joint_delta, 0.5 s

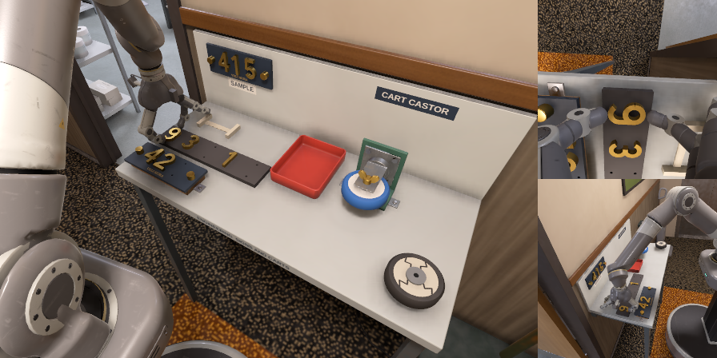R joints -14 45 13 90 -27 53 31, 617 242 25, 0 0 -100, 98 -21 0, 56, tips 0 -41 164, 30 122 159, 0 38 166, -30 122 159. Torso joints 779. Base. Camera 26 -304 597, 64 27 -72, 35 -93 -4

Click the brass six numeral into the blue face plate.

R500503499500501496501489t500505495i500503497m500493494r500503497
